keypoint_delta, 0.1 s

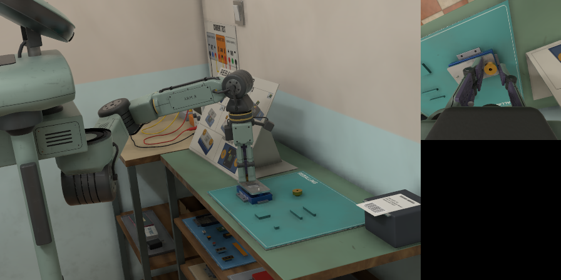R 37 579 1672, 0 100 0, 1 0 100, 32. Camera 638, -3 27 96, 99 11 0

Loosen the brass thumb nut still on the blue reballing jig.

R500500500500500512500500488
